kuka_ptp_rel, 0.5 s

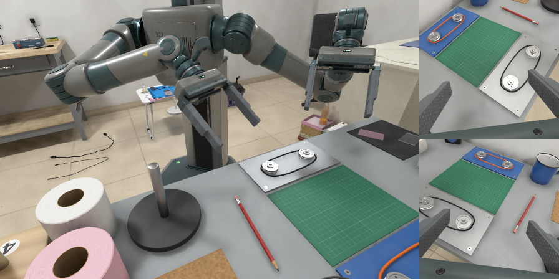R joints 79 -6 -79 104 45 -64 -135, 504 353 121, 32 74 -59, 92 -40 0, 128. L joints -32 49 80 138 -94 94 6, 342 571 132, 73 -3 -68, -4 -100 1, 128. Torso joints 555. Camera 954 469 391, -78 -33 -53, -35 93 -5

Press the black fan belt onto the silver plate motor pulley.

END
